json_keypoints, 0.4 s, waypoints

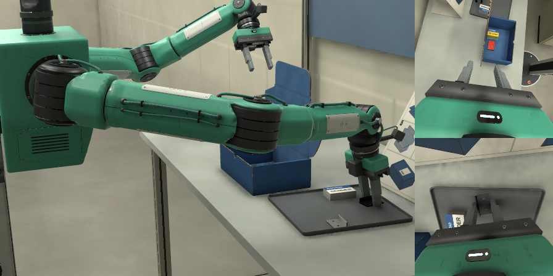R 791 -278 18, 18 2 -98, 13 -99 0, 31. L 706 223 280, 2 -61 -79, -100 -1 -2, 50. Base. Camera -36 -1608 602, 28 92 -27, 95 -30 -3
{"right": {"points": [769.4, -281.1, 135.6, 788.0, -252.9, 17.6, 794.5, -303.6, 17.6]}, "left": {"points": [703.6, 296.7, 374.9, 670.9, 222.6, 279.6, 741.1, 223.4, 280.8]}, "base": [0.0, 0.0, 0.000]}

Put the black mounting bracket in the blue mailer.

{"right": {"points": [758.1, -278.5, 189.1, 778.4, -266.1, 71.0, 780.7, -286.0, 71.1]}, "left": {"points": [704.7, 296.4, 374.4, 671.9, 222.3, 279.1, 742.1, 223.2, 280.2]}, "base": [0.1, -0.2, 0.000]}
